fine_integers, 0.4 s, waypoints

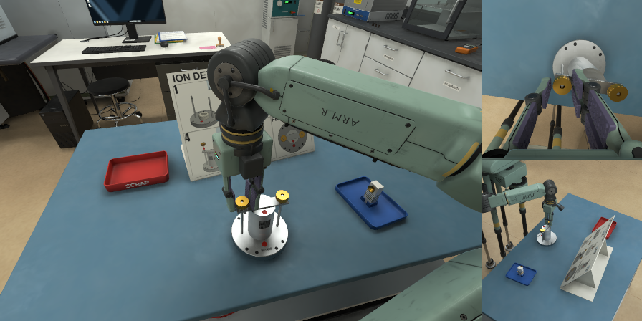R 538 -60 137, 0 0 -100, 23 -97 0, 31. Base. Head -9 40. Camera 240 -13 490, 76 -11 -64, -15 -99 0
53846,-5998,13713,-31170,-3670,15,3071,0,0,0,-1505,6989

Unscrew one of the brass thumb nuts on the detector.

53950,-6016,13743,-29868,9644,0,3074,-8,-14,0,-1488,6990
